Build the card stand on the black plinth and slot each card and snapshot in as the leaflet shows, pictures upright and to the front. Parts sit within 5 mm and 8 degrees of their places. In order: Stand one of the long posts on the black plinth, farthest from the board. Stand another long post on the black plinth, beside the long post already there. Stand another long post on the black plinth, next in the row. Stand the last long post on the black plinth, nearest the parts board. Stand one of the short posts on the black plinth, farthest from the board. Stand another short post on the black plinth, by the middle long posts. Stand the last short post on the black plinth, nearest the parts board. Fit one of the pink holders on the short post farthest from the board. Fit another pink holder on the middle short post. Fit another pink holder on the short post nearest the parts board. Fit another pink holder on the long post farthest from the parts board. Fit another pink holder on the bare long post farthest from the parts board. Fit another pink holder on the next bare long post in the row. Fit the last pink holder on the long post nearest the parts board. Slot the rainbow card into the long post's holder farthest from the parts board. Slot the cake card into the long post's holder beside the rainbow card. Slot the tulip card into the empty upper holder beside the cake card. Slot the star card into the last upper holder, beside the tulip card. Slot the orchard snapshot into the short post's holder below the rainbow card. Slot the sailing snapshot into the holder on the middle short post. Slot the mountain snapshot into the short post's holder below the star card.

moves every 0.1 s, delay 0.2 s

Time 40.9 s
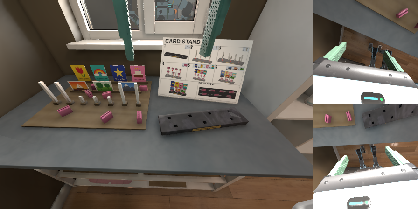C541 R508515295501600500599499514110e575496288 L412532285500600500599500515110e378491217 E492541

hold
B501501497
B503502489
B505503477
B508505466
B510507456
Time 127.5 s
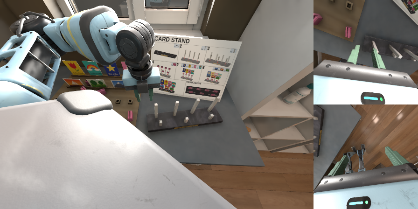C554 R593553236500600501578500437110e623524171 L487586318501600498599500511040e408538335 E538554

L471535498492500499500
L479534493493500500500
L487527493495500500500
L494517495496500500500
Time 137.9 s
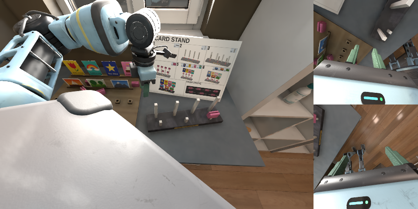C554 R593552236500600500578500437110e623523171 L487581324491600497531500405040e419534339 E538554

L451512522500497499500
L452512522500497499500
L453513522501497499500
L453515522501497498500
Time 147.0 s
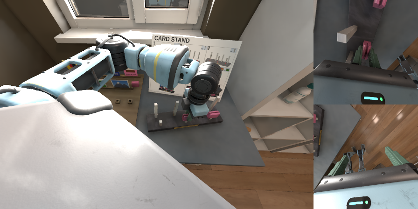C554 R593552236500600500578500437110e623524171 L538606306501600499514499401020e467548339 E538554

hold
L500502500
hold
hold
L500502500500500500517
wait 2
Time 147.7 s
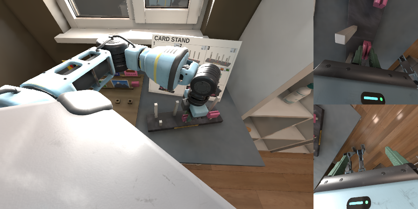C554 R593552236500600500578500437110e623524171 L538607306501600499514499401020e467548339 E538554

hold
hold
hold
L500492500
L500482500
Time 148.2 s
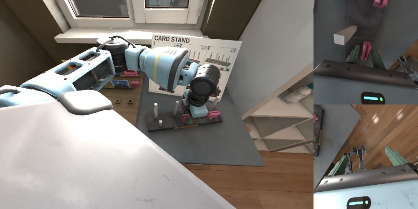C554 R593552236500600500578500437110e623524171 L538607306501600499514499401037e467549339 E538554

L500470500e500482501
L499462500e500477501
L499462500
L496467499500501500500
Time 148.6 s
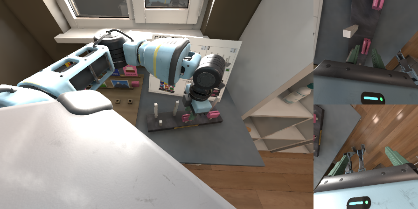C554 R593553236501600500578500437110e623524171 L538598306501600499514499401037e467545339 E538554

L487470500500504500500
L474472501500506500500
L462476503500507501500
L454479505500508501500
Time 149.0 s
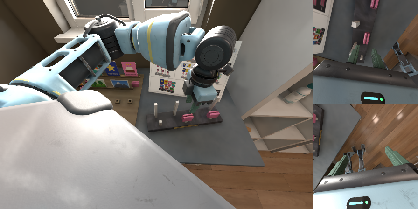C554 R593553236500600500578500437110e623524171 L534583307501600499510499401037e464537340 E538554

L449484508500508500500e449493504
L447489510500508500500e444496501
L447492511499508501500e444499497
L447495512499508501500
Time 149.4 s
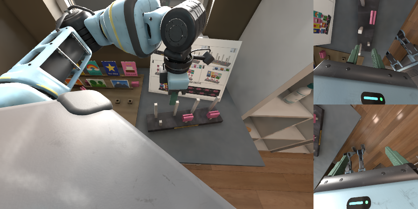C554 R593552236500600500578500437110e623524171 L514575310502600500499500400037e447533342 E538554

L448498514500508501500
L448500515500508501500
L447502515500508501500
L448504516500508501500
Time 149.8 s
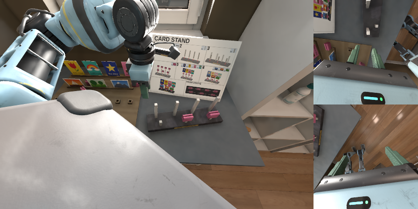C554 R593553236500600501578500437110e623524171 L491573316501600499487500401037e421534339 E538554

L449505517500508500500
L450506517500508500500
L450508518500509501500
L450510518500509501497
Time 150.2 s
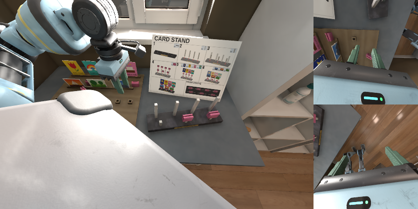C554 R593553236500600501578500437110e623524171 L466575324501600499473500404037e390538323 E538554

L450511519500508500500
L452512520500508500500e469503459
L453514521501508500500e477505463
L453515521501508500500e482502466
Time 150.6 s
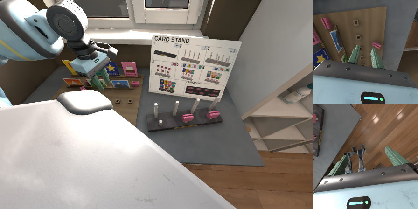C554 R593553236500600501578500437110e623524171 L447579332501600499463499407034e376538309 E538554

L454516521500508500500e485500470
L454518522500508501500e488501475
L455520523501508501500e492502481
L457522523501508500500
